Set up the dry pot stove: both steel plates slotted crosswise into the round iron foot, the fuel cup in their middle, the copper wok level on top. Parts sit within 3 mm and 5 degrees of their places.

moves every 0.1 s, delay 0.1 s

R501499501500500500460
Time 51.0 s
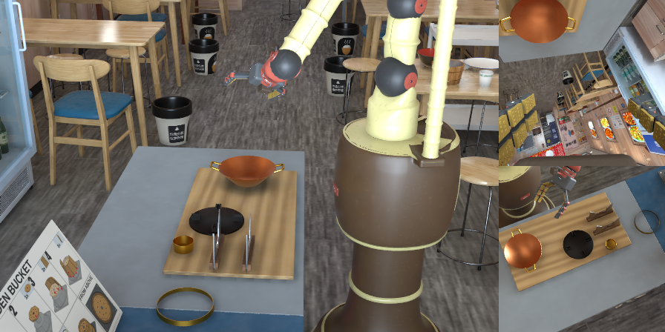C525 R495659741465549580407470478132e583553731

R501498501499500499460
R501498500499501498460
R501499498497502497500
R501500495496502495500
R501499493494503493460
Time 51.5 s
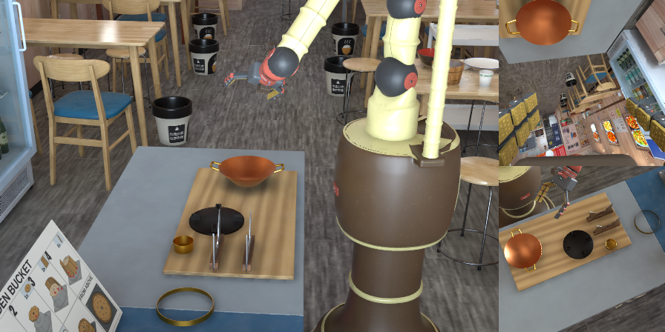C525 R495659740469554578405474481121e582553731

R501499491491504491460
R501499488489504490460
R500500486488504489460
R499500485487505489460
R498501484485505489460
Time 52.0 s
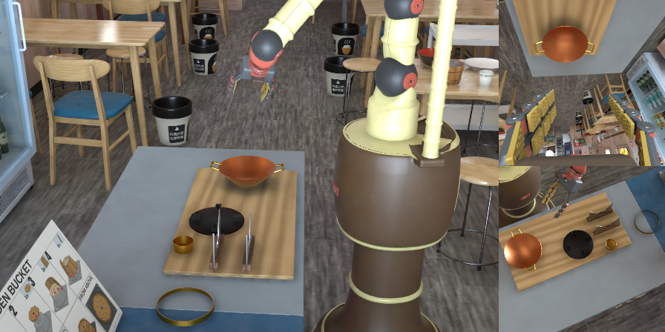C525 R495660732487573567401490492075e579552732

R498502484484504490465
R497502483484503491500
R496503482484503492500
R494504481483503493500
R493507480482503494500
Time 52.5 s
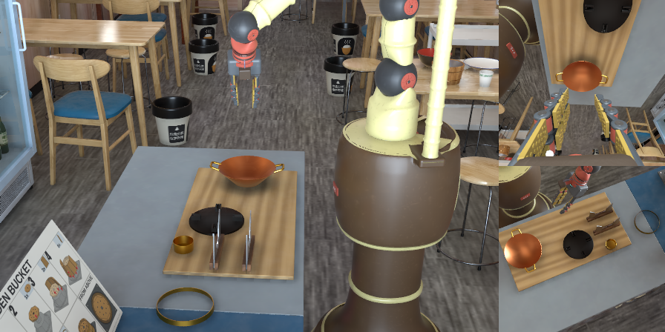C525 R492662723503589546400504499040e575552733

R492508480482503496500
R491509479481503497500
R490510477481503499500
R489513476481503500500
R489516475481503501500
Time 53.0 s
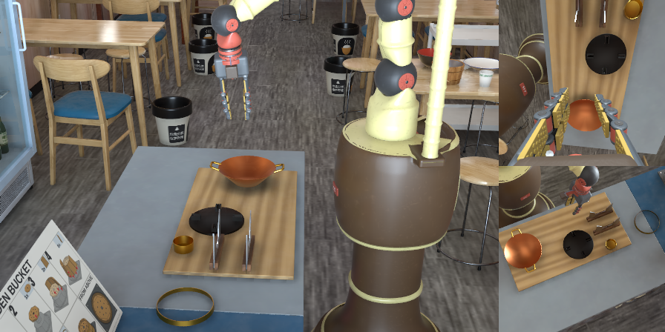C525 R487667710510599513401510501040e570553735

R487518474481503503500
R485520472482503504500
R486521473483504505500
R487521475484504505500
R489518479487503505500
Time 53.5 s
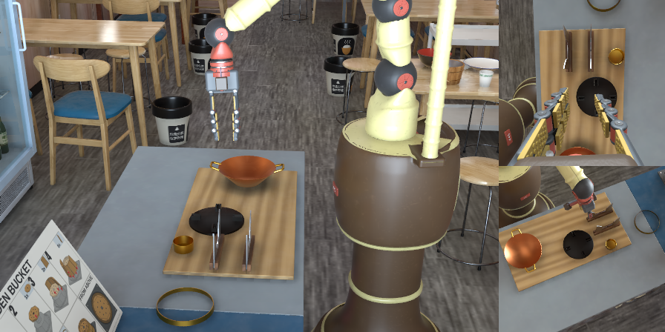C525 R478680694504597478400505505040e562558736

R491516483490503505500
R494512488492503504500
R497508492495502503500
R500503497497501502500
hold
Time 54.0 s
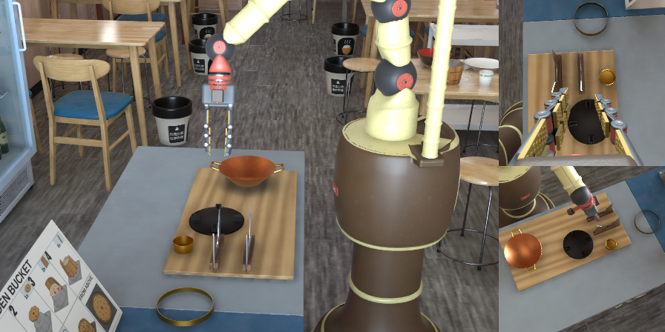C525 R474686687497594466400500508040e559560735

R502499501
hold
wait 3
R502497502
hold
hold
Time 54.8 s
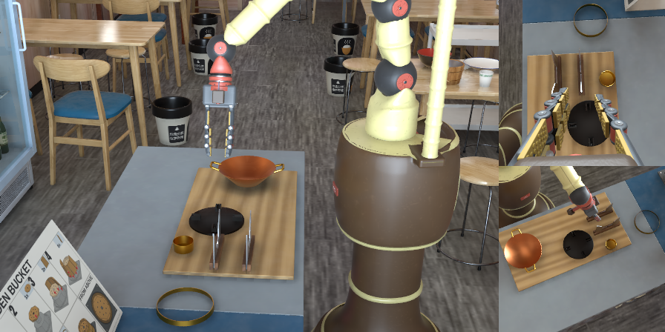C525 R474686687497594466400500509040e560560736

hold
hold
R501501501e496506499
R501507501e496512499
R502515501e496519499
R501521501e495523498
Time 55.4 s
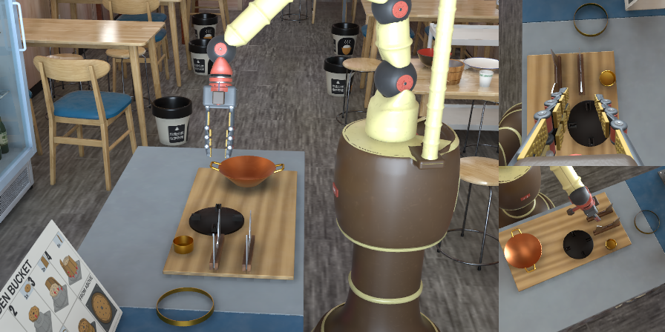C525 R474687687497594466400500509040e560562736

R501525502e493525498
R501522502e494524498
R501519501e496523499
R501517501e497523499
R501519501e496524499
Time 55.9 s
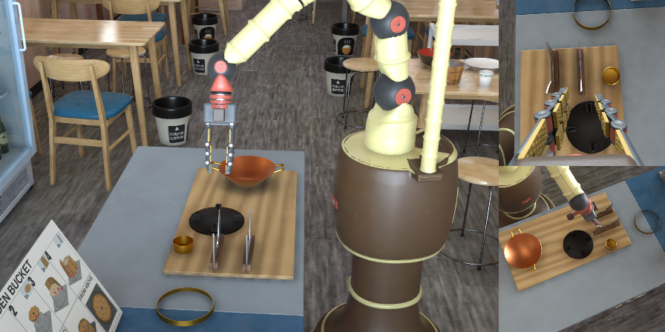C525 R474700687497594466400500509040e559574735

R501520501e496524499
R501520501e495524499
R501518501e496522499
R501517501e496522499
R501517501e496522499
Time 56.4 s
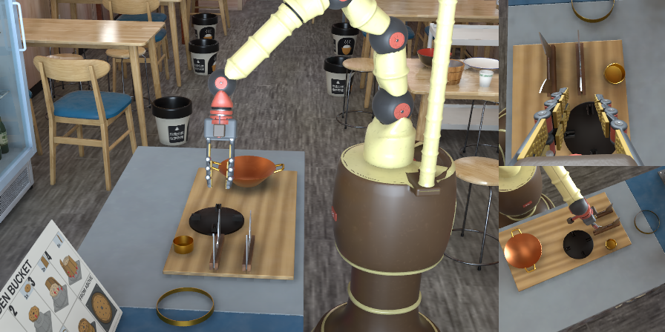C525 R474713687497594466400500509040e559587735

R501518501e496522499
R501515501e497521499
R501509501e499517500
hold
hold
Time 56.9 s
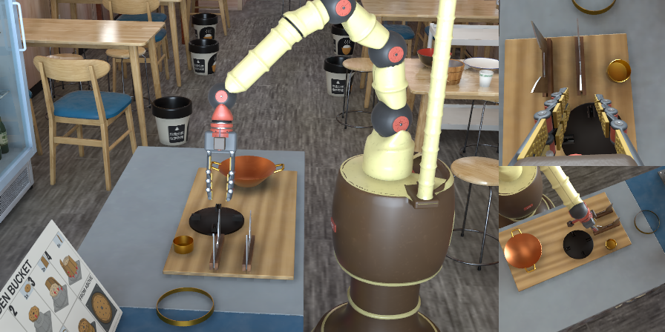C525 R474721687497594466400500508040e560595736

hold
hold
hold
R501502499
R501506496500499500477
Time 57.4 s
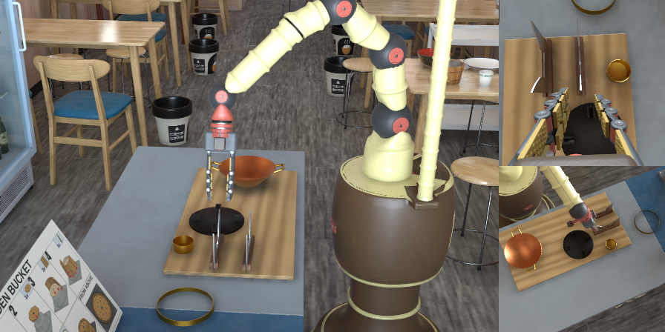C525 R474721687497594466400500509040e560595735

R501513491
R500519488
R500525487499500500500
R501528488
R501528489
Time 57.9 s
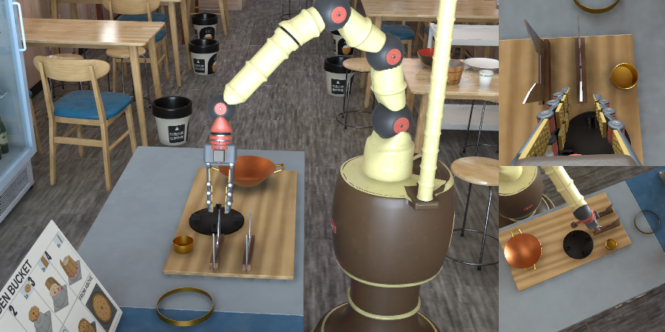C525 R474730681498594466400500508032e555600732

R501525491
R501521493
R500514495500500500482
R501508498
R501504499
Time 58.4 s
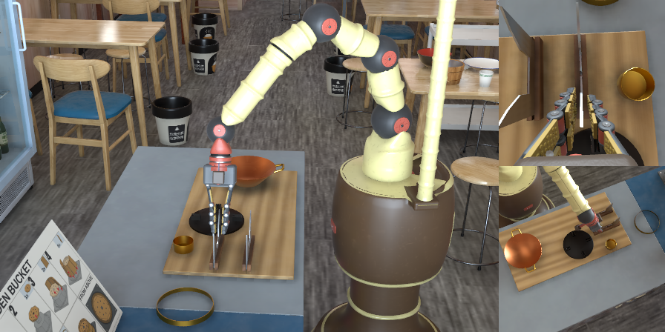C525 R474743676498594465400501508017e548606728

hold
hold
hold
hold
R501494501
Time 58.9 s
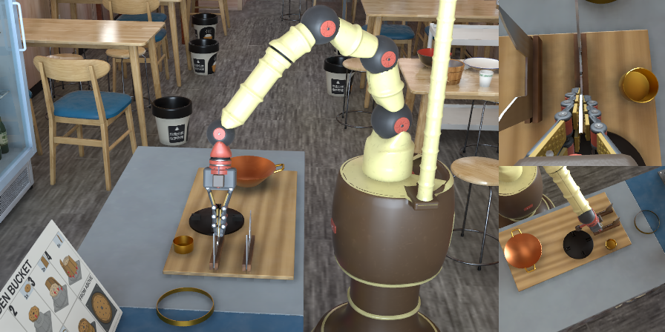C525 R474744676498594465400501507003e548607727

R501489501
R500481501
R501475501
R501472501
R501473501
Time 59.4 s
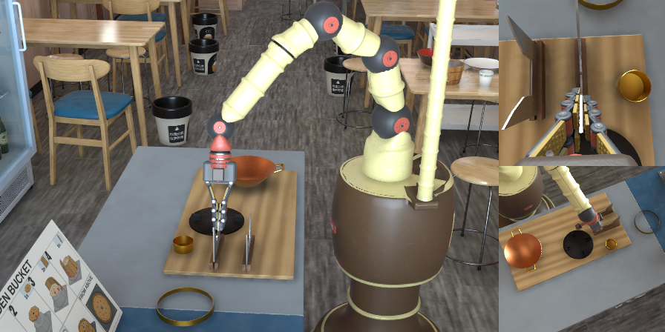C525 R474737676498594466400501508002e552603729

R500479501
R500487501499500500500
R500493501
hold
hold
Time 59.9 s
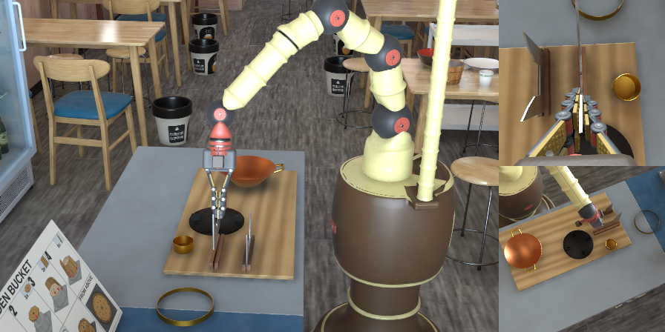C525 R474730676498594465400501508002e554600730

hold
R501495504
R501492509
R500489517
R499489525499499500500
R498491535
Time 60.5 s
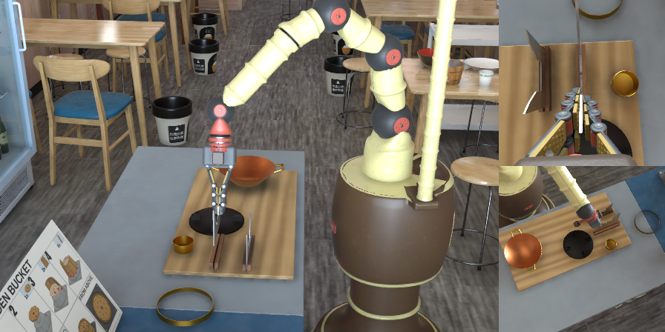C525 R474727681498594465400500507002e556598733

R498494542500499500500
R498495546
R498497547500499500500
R498498547
R498499546
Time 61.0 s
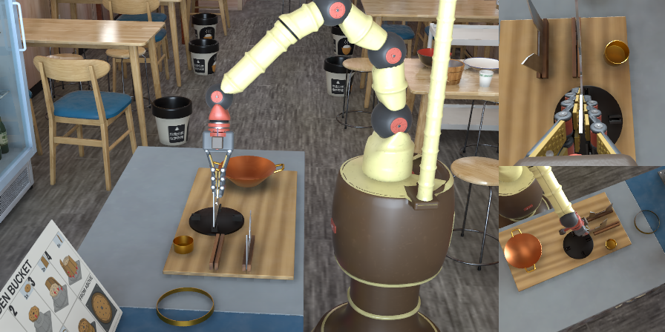C525 R472725701499593464400501505002e557597741

R498498541501499500500
R499498533
R500499523
R500499515
hold
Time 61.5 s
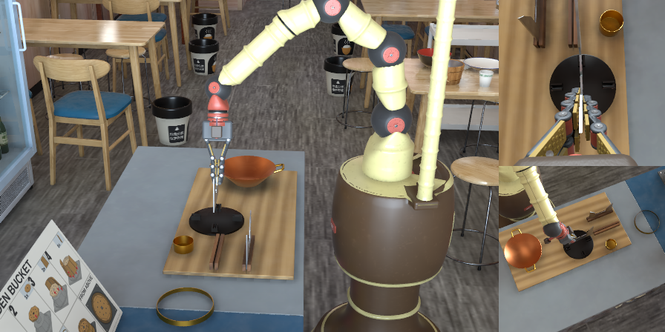C525 R471725722499594465400501504002e557597749

R501498502
hold
hold
R500503501
R500509502
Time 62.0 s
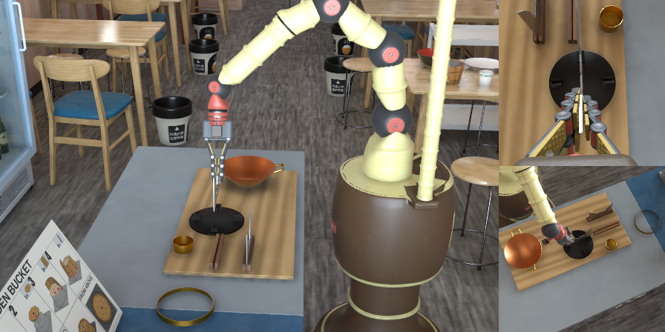C525 R471725723499594465400500504002e556597749

R501517503499499501500
R501521503
R501520502
R501515501
R500510501
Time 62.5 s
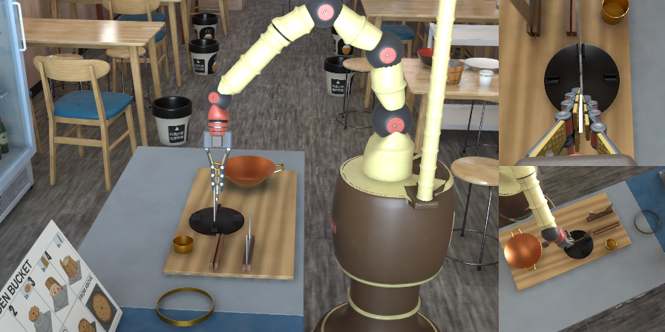C525 R471736723499594465400500504002e551602749

R501507501
R501507501
R501507500
R500507500500500500500
R500503500
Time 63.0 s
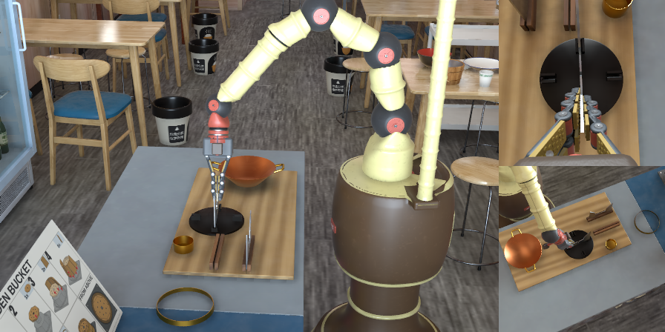C525 R471741723499594465400500504002e548604749

R500500501
hold
hold
R501500501500500500510
R501500501500500500508
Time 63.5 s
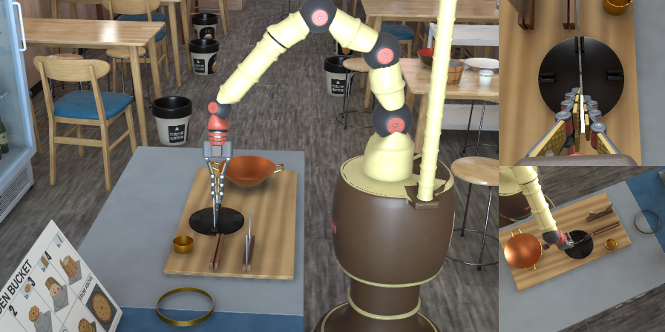C525 R471742723499594465400500504002e548604749

hold
hold
hold
hold
hold
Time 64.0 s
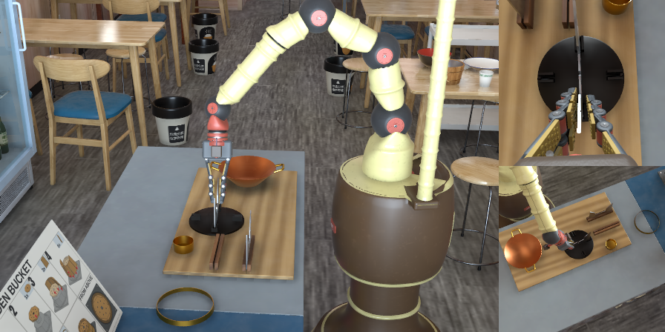C525 R471742723499594465400500504014e548604749

hold
hold
hold
R501498501500500500516
R501494503
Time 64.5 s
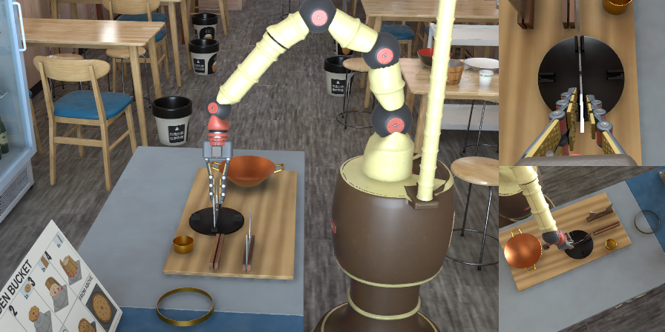C525 R471742723499594465400500504014e548604749

R501488506
R501479512
R502472515500500500525
R504467512
R507468504
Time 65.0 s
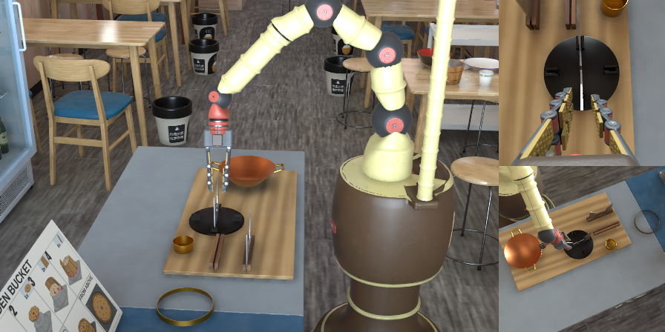C525 R471731729499594465400500504038e554599751

R513475490500500500500
R518482476
R521487464500501500500
R524492457500501500500
R525494455500501500500
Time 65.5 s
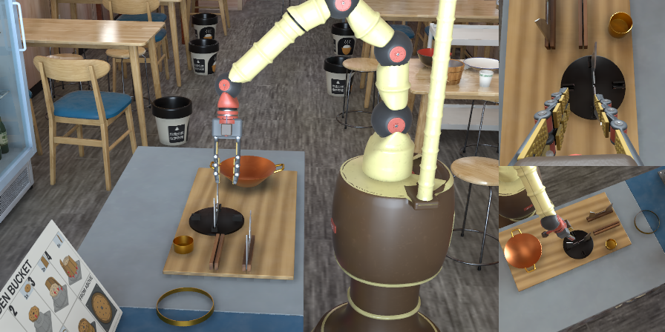C525 R481722714498594466400500505040e566593746

R525494455
R524494455499501500500
R524496457
R521497462499501500500
R518498468
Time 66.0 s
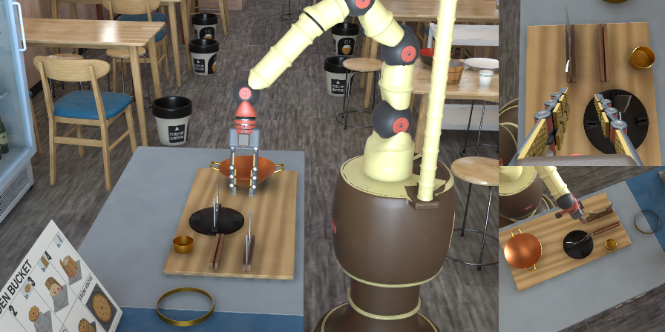C525 R492721692497594466400499507040e573590740

R512497477
R508498487
R504499495
hold
R501498501
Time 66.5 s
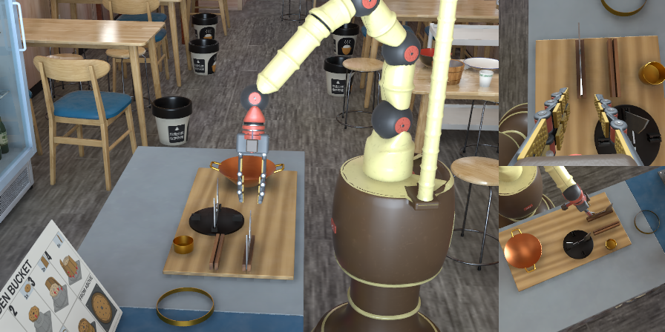C525 R497720683497594466400499508040e576590737

hold
R501499501
R501502499
R501506497501500500478
R501513494501500499500
R500519492
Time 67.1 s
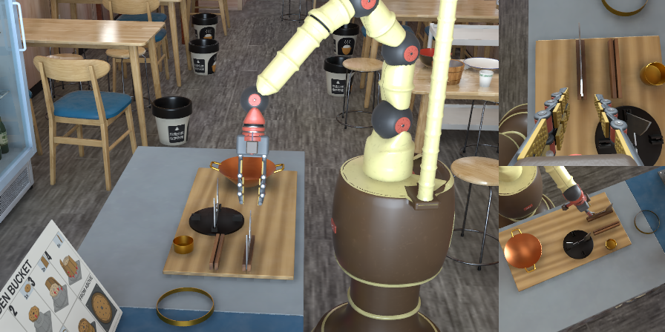C525 R497722682497594466400500507040e575590736

R500525490500501500500
R500528490
R501528491
R501524492
R501518494
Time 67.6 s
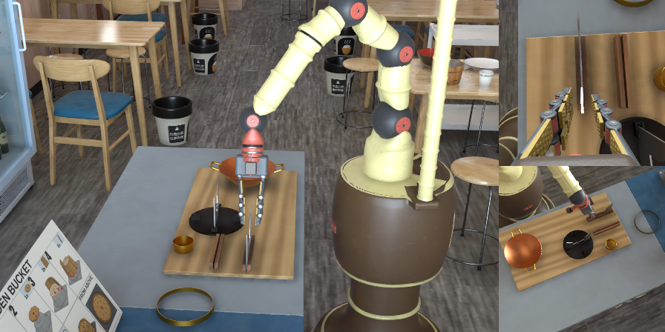C525 R497736676498594467400501508026e566596730

R501513496500500500481
R500508498
R500504499
hold
hold
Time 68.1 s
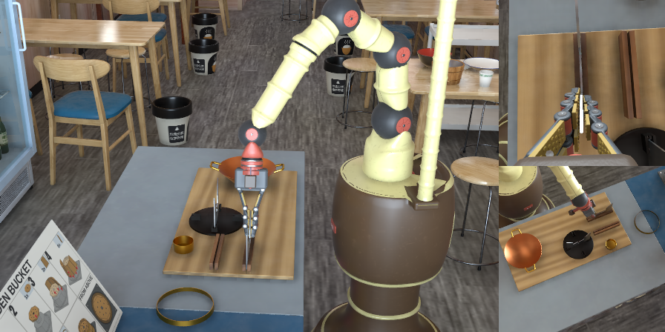C525 R496744674498594467400501508003e562600727

hold
R502495501
R502490501
R501481501
R501474501
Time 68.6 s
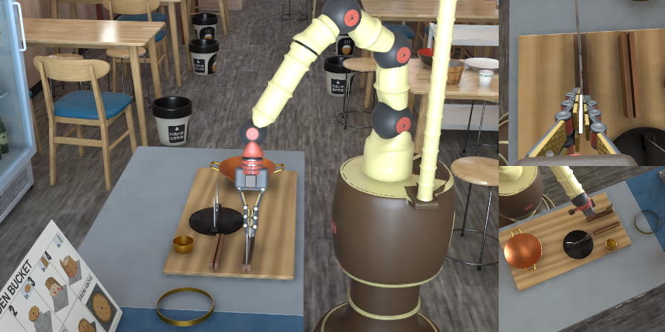C525 R496743674498594467400500508002e563600728

R501472501
R501473501
R500479500
R500486500499500500500
R500493501
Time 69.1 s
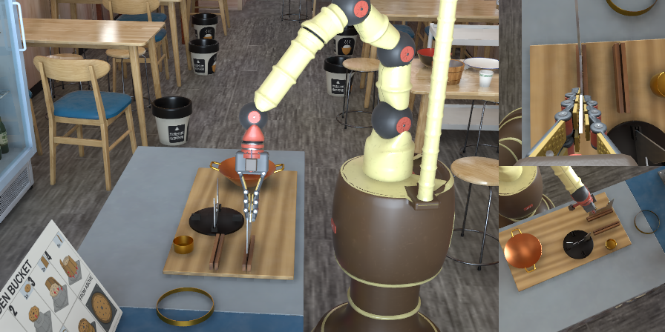C525 R497730674498594467400500508002e569594731

hold
hold
hold
R500494502499502500500
R499490504499504500500
R498484507499508500500
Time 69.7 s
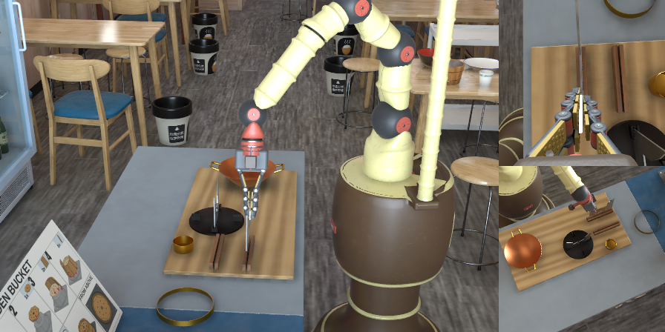C525 R496729674498594467400501509002e570594731

R498478510499512500500
R496472513499515500500
R495470515500517500500
R495469515500518500500
R496469515499518500500
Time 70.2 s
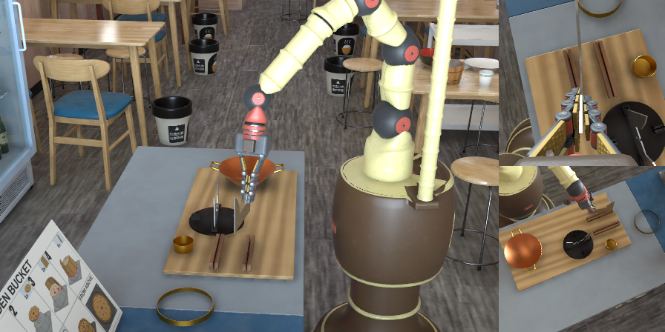C525 R494717679490594467405501532002e578588736

R497471516499518501500
R500475518499519500500
R504481521499519500500
R509488525500518500500
R513493528500518501500
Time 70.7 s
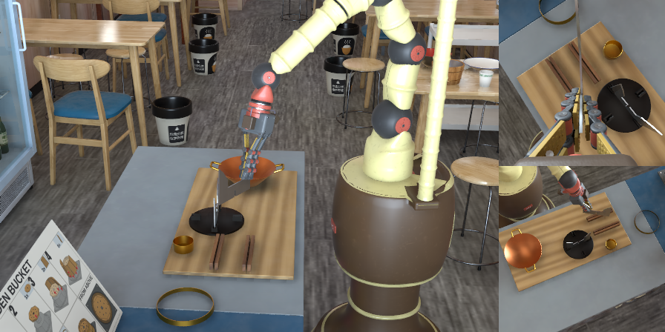C525 R494704690478594473425501566002e593582744

R514496530499518501500
R514499530499518500500
R512501528500518500500
R504504522500518500500
R496508517500518500500
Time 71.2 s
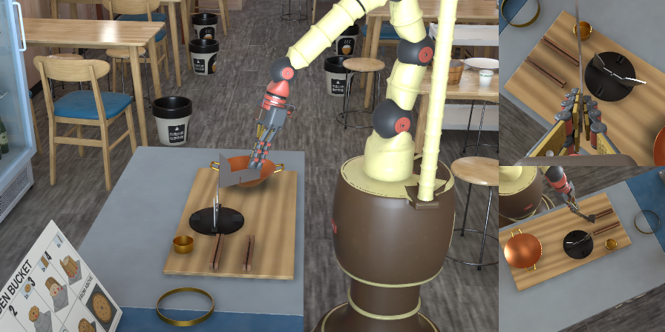C525 R500703704470593480449502586002e604581748

R487513510500518500500
R480516505500518501500
R476518503500518501500
R476519502500518501500
R479517501499516502500
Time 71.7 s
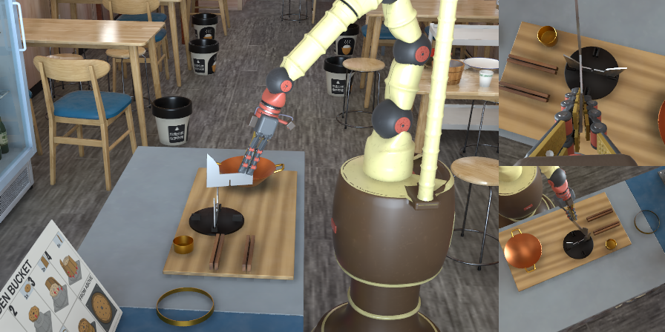C525 R492711709465593492481501598002e594583745

R482513501499513502500
R488508502500509501500
R493505501500506501500
R497501501
R500499501
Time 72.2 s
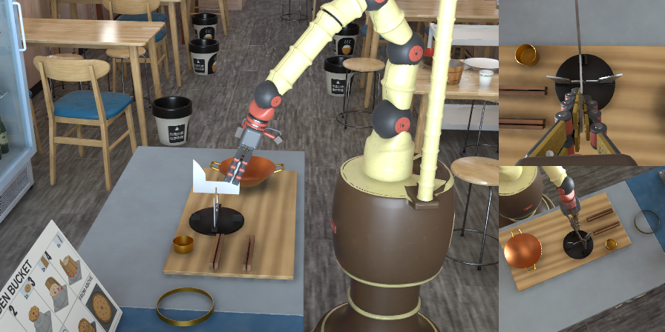C525 R483719709463593500504502600002e583587740

hold
hold
hold
hold
R501503502501500500500
R501509503501501499500
